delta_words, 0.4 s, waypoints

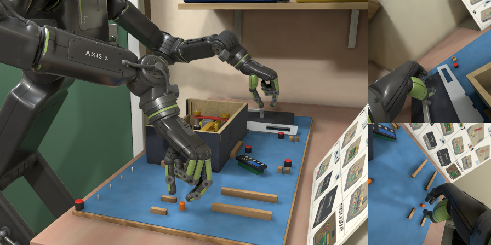R -6 339 685, -20 97 -14, 93 14 -34, 21, tips 15 29 125, 24 65 126, 7 65 125, -10 40 66, -21 39 59. L 248 301 1195, 17 98 -6, -93 18 33, 8, tips 15 -31 124, 16 -64 125, 6 -44 74, -10 -40 66, -21 -39 60. Base. Camera 390, 0 29 96, 100 1 0

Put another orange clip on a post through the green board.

R down 24 away 3t500500500i500500500m500500500r500500500l500500500 L right 0 tipaway 0 close 1t500500500i500501500m500500500r500500500l500500500 B500500500
